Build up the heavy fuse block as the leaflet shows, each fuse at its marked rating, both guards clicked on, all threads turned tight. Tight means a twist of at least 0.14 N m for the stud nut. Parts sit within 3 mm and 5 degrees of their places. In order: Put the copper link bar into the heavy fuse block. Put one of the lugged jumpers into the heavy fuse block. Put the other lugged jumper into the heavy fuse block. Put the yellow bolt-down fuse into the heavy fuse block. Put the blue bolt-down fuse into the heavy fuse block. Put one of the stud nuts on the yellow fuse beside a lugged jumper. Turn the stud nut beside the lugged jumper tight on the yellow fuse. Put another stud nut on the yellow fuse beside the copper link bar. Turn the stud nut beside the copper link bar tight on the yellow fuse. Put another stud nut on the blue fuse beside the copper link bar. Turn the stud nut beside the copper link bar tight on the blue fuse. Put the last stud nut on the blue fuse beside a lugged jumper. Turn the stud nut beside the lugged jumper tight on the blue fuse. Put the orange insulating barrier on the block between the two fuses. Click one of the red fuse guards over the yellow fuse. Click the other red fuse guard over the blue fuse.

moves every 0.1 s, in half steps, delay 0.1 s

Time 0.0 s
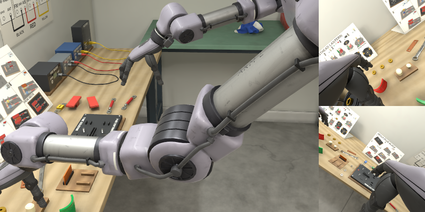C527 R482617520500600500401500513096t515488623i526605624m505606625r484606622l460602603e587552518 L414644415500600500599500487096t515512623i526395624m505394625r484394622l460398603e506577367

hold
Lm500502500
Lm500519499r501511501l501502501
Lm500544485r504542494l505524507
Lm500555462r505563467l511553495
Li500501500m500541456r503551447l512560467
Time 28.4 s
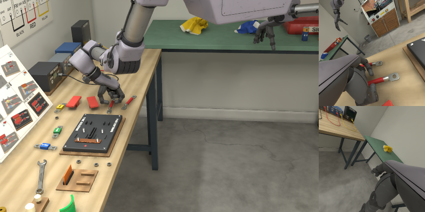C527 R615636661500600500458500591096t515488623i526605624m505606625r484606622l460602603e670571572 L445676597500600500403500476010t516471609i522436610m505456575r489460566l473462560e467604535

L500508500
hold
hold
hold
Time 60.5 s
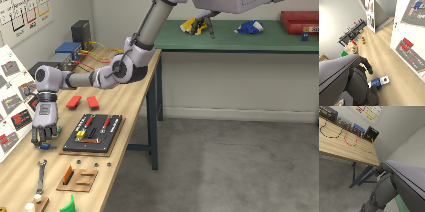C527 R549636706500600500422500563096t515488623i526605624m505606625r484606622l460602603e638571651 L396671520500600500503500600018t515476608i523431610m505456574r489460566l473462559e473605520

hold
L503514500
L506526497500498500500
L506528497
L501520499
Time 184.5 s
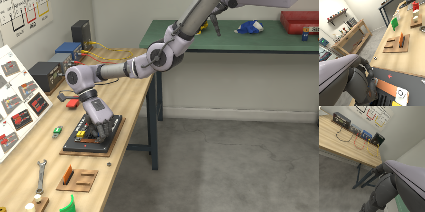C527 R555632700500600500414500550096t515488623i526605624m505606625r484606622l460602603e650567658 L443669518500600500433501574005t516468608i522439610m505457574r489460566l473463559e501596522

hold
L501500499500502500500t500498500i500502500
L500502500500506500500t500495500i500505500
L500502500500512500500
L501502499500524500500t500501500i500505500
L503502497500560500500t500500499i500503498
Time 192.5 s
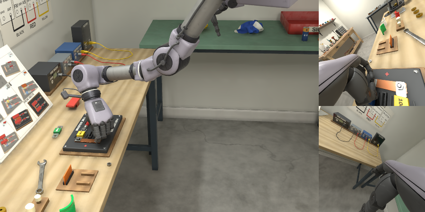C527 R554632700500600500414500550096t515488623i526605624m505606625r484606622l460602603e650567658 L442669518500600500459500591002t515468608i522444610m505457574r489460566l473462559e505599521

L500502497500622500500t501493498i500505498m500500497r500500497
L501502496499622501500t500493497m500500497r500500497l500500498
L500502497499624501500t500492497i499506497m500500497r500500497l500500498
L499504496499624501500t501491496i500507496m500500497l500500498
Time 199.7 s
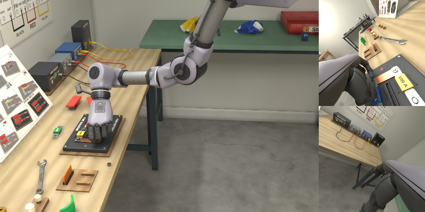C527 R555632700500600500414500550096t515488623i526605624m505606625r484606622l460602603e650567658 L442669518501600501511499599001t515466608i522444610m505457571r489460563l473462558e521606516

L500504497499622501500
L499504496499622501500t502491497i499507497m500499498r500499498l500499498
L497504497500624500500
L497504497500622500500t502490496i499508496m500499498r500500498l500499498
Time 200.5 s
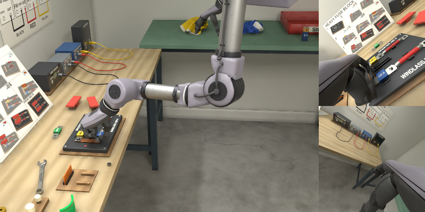C527 R555632700500600500414500550096t515488623i526605624m505606625r484606622l460602603e650566658 L441670518500600499596499474002t515467608i522444609m505455566r488459559l473461554e540609483

L497504500501618499500
L497504500501616499500t502486494i499511493m500500498
L500504503501618499500
L501506501501620499500
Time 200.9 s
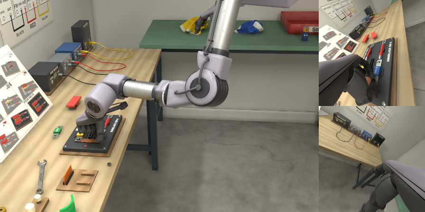C527 R555632700500600500414500550096t515488623i526605624m505606625r484606622l460602603e650567658 L441669518500600498546499411002t516467609i522445609m505455564r488458557l472460552e525602472

L501506501501626499500i499511494r500499499l500500499
L501506501500622497500
L503506500500622497500
L503506500499620499500
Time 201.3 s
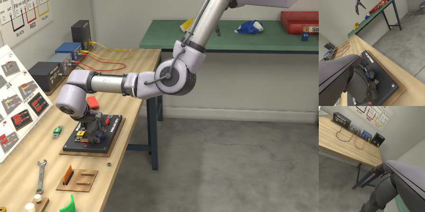C527 R555632700500600500414500550096t515488623i526605624m505606625r484606622l460602603e650567658 L441669519499600500462499407001t516466609i522444609m505456563r488457556l472460551e504598484

L504504501499590499500
L503502503499542499500
L501502501
L501502501500502500500
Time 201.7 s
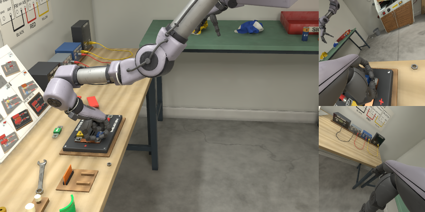C527 R554632700500600500414500550096t515488623i526605624m505606625r484606622l460602603e650567658 L442669519500600500416500445001t516466608i522444610m505456563r488457556l472460551e493593501

hold
Li499511494m500499499
Lt501494497i500505497m500500499
L500502500t500501500i500499500m500501500
L500500500500494500500m500501501
L500498500500486500500t500501500
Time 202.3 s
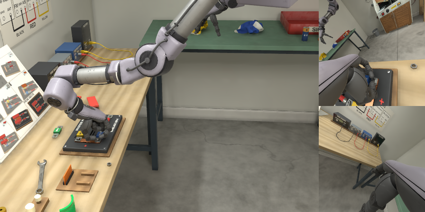C527 R555632700500600500414500550096t515488623i526605624m505606625r484606622l460602603e650567658 L442669519500600500416500446001t516466608i522443610m505456563r488457556l472460551e493593501

L499498499500452500500t500502500i500498500
L496500499500410500500t500504500i500495500m500500504r500502503l500501503
L497500494500382500500t500502500m500500506r500503506l501502505
L499500496501376501500m500500506r500503507l501502506
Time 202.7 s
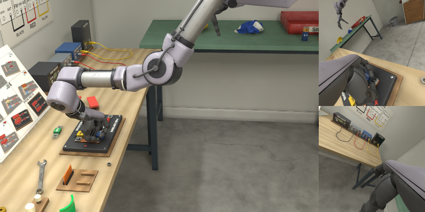C527 R555632700500600500414500550096t515488623i526605624m505606625r484606622l460602603e650566658 L441669519500600498448499415005t516469608i522440609m505456566r488458558l472461552e499596492

L500500500503372503500m500500505r500501505
L500500500503372503500
L500500500503374503500i500498501l500500501
L497500500503376503500
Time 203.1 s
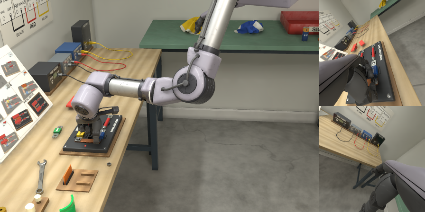C527 R555632700500600500414500550096t515488623i526605624m505606625r484606622l460602603e650566658 L441669518501600498533498406006t516469608i522440609m505456572r489460564l473463557e518601473

L500500500501380504500
L501498499500382503500i500498501
L503500500500382503500i500500501m500500501r500500501l500500501
L501504499499378504500i500501500m500500502
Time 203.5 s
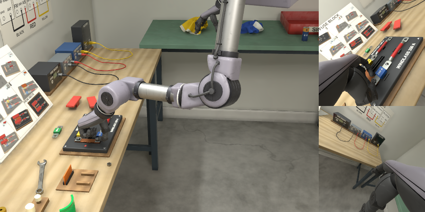C527 R555632700500600500414500550096t515488623i526605624m505606625r484606622l460602603e650567658 L441669517502600500593498463007t516469608i522437610m505456572r489460564l473463558e536607478

L503506500497376503500r500500502l500500501
L501504501497374503500l500500501
L501502501497396503500
L501500501496444501500
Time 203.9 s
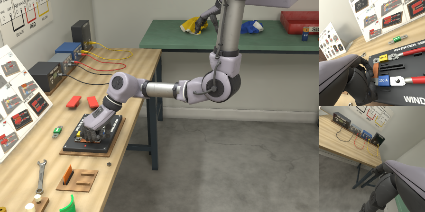C527 R555632700500600500414500550096t515488623i526605624m505606625r484606622l460602603e650567658 L442670517500600501588499547006t516469608i522438610m505456574r489460566l473463559e540611497

L500500500497482500500
hold
hold
hold
Lt500499500i500502500
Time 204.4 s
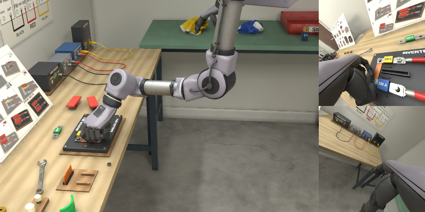C527 R555632700500600500414500550096t515488623i526605624m505606625r484606622l460602603e650567658 L442670517500600500580500560006t516469608i522438610m505456574r489460566l473463559e538611503

Lt500495500i500505500
Li500505500
Lt500501500i500505500
hold
Lt502488494i499511493m500500499r500500499l500500499
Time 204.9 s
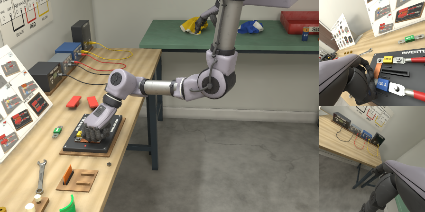C527 R555632700500600500414500550096t515488623i526605624m505606625r484606622l460602603e650567658 L442670517500600500580500559002t515467609i522443610m505456574r489460566l473463559e538611503

Lt504474485i499520483m500500497r500500497l500500498
Li499520484l500500497
Lt503479489i498518487m500500497r500500497
L500500500500508500500t503482491i499516489m500500497r500500497l500500498
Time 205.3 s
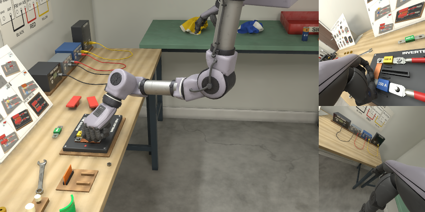C527 R555632700500600500414500550096t515488623i526605624m505606625r484606622l460602603e650567658 L442670517500600500580500559001t515467608i522444610m505456571r489460563l473462557e538611503

L500500500500520500500m500500497l500500498
L499502499500550500500m500500497r500500497l500500498
L497502500500580500500
L497502500500600500500t504479488i499519486m500500497r500499497l500499498
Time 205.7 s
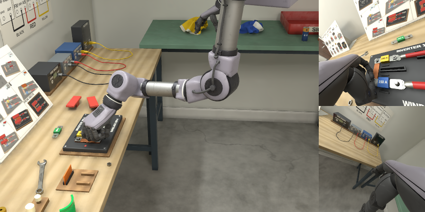C527 R555632700500600500414500550096t515488623i526605624m505606625r484606622l460602603e650567658 L442670517500600500592500538001t515466608i522444610m505456567r489460560l473463554e540611500

L497502500500604500500t504475486i498521483m500500497r500499497l500499498
L497502500500602500500t504472482i498524479m500500497l500499498
L496502501501598499500t505469479i498526476m500499498r500499498
L499502501500570500500t506467476i498528473m500499498l500499499
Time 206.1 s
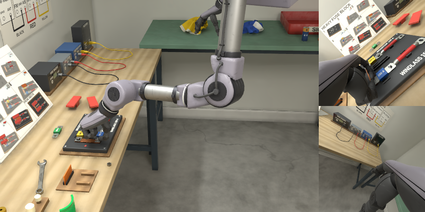C527 R555632700500600500414500550096t515488623i526605624m505606625r484606622l460602603e650567658 L441670518500600499595500468001t516467609i522444610m505456564r488459557l473461552e540609484

L499500501501530501500t506465474i498529471r500499499
L499502501r500499500l500499499
Li498530470l500499499
hold
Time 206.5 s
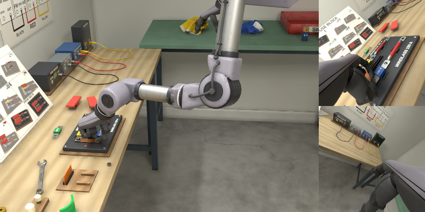C527 R555632700500600500414500550096t515488623i526605624m505606625r484606622l460602603e650567658 L441670518500600500586500449002t517466609i522443610m505455562r488457556l472460551e536607477

hold
L497500503t502479488i499521486
Lt500498499i500503499
Lt500501500i500499500
L499500501
L499494501t500501499i500498500
L500488500t500501500i500498500
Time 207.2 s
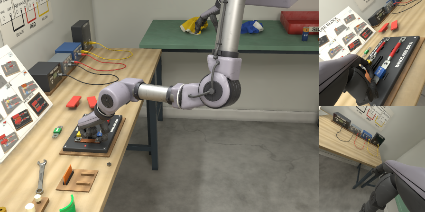C527 R555632700500600500414500550096t515488623i526605624m505606625r484606622l460602603e650567658 L441670518500600500586500448004t517468609i522442610m505455562r488457556l472460551e536607477

L500484500t500504500i500496500
L500484500t500502500m500501502r500501502l500501502
L500488500t499501500m500501506r500501505l501502505
Lt499499499i500499499r500501505l501502506
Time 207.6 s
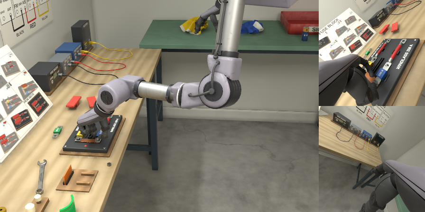C527 R555632700500600500414500550096t515488623i526605624m505606625r484606622l460602603e650567658 L441667518500600500586500448008t517470609i522439610m505455563r488457556l472460551e536606476

Li500500499m500500506r500501505l500502505
Lt499499500m500500506r500501505l500500504
Lm500500505r500501504
Lr500501503l500500502
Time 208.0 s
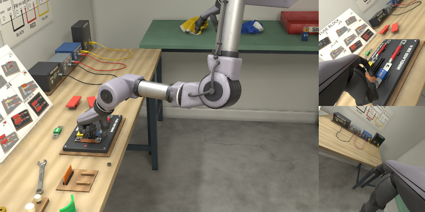C527 R555632700500600500414500550096t515488623i526605624m505606625r484606622l460602603e650567658 L441666518500600500586500448007t516469608i522438609m505456571r489459563l473463558e536606476

L501498496500498500500t499502500i500498500
L510494476500480500500t500502500m500500501
L524488452500458500500
L537492431500440500500i500499500
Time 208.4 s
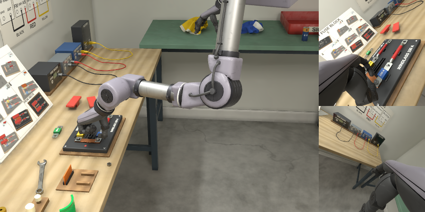C527 R554632700500600500414500550096t515488623i526605624m505606625r484606622l460602603e650567658 L442666516500600500588500453009t515470609i522437609m505456574r489460566l473463560e537606474

L541498422500432500500
L541500416500426500500
L538504419500428500500
L529520441499446501500
